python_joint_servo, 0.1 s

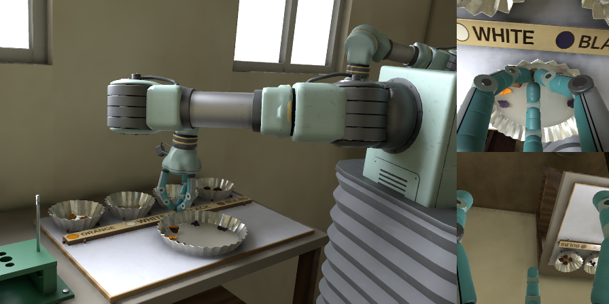R joints 103 23 -84 104 -117 121 132, 448 -64 259, 0 0 -100, 0 100 0, 142, tips 0 -82 147, 71 41 147, -71 41 147. L joints 80 68 -90 107 -130 100 -25, 442 398 68, 2 5 -100, 83 -56 -1, 6, tips 0 10 146, 11 -5 145, -10 -5 145. Torso joints 346. Base. Camera -560 646 468, 91 -33 -24, -32 -94 9
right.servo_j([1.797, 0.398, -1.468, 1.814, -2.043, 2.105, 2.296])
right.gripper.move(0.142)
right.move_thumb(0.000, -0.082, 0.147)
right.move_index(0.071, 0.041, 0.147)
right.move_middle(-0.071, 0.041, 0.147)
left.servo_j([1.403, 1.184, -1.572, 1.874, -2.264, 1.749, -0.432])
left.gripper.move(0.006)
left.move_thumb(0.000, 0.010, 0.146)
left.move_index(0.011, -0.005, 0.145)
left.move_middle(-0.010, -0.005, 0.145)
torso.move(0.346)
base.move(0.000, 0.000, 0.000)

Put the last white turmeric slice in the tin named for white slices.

right.servo_j([1.797, 0.398, -1.468, 1.813, -2.043, 2.105, 2.295])
left.servo_j([1.479, 1.125, -1.622, 1.599, -2.241, 1.801, -0.767])
left.gripper.move(0.000)
left.move_thumb(0.000, 0.007, 0.144)
left.move_index(0.005, -0.003, 0.142)
left.move_middle(-0.006, -0.003, 0.143)
base.move(0.000, 0.000, -0.001)
